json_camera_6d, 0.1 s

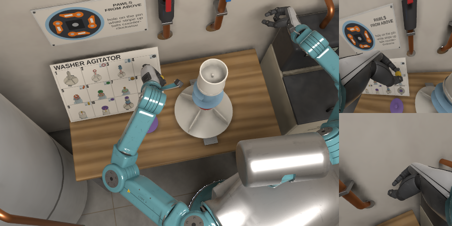R 353 -343 1331, -75 -13 65, 40 -87 29, 7, tips 15 31 124, 15 62 126, 7 44 74. L -30 -120 1275, 37 3 93, 59 76 -26, 5, tips 15 -33 125, 15 -62 125, 6 -44 67. Base. Camera 1541, 0 -32 -95
{"right": {"position": [0.353, -0.343, 1.331], "rotation": [-0.522, -0.482, -0.703, 0.404, -0.866, 0.294], "gripper": 0.007, "thumb": [0.015, 0.031, 0.124], "index": [0.015, 0.062, 0.126], "middle": [0.007, 0.044, 0.074]}, "left": {"position": [-0.030, -0.120, 1.275], "rotation": [0.718, -0.645, -0.264, 0.591, 0.764, -0.260], "gripper": 0.005, "thumb": [0.015, -0.033, 0.125], "index": [0.015, -0.062, 0.125], "middle": [0.006, -0.044, 0.067]}, "base": [0.000, 0.000, 0.000]}

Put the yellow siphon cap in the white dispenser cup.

{"right": {"position": [0.353, -0.343, 1.331], "rotation": [-0.522, -0.482, -0.704, 0.403, -0.866, 0.295], "gripper": 0.007, "thumb": [0.015, 0.031, 0.124], "index": [0.016, 0.062, 0.126], "middle": [0.007, 0.044, 0.073]}, "left": {"position": [0.013, -0.136, 1.232], "rotation": [0.776, -0.558, -0.293, 0.488, 0.826, -0.281], "gripper": 0.000, "thumb": [0.016, -0.040, 0.123], "index": [0.016, -0.057, 0.124], "middle": [0.006, -0.044, 0.068]}, "base": [0.000, 0.000, 0.000]}
